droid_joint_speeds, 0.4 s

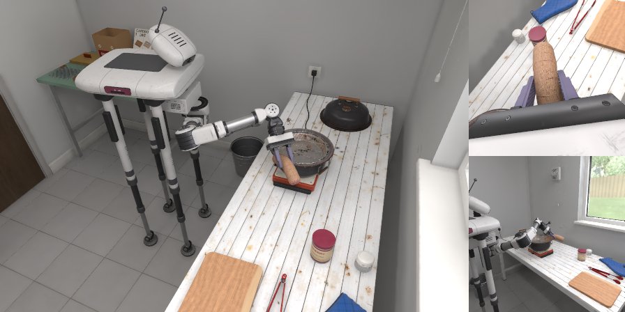R joints 79 109 -74 108 -114 95 82, 743 -296 259, 41 -61 -68, -82 -57 1, 41. Torso joints 455. Base. Camera 847 -1322 1118, -23 75 -62, 96 27 -4

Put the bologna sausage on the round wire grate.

[-0.38, 0.12, 0.04, 0.09, 0.12, 0.14, 0.18, 0.63, 0.000, 0.000, 0.000, 0.000]
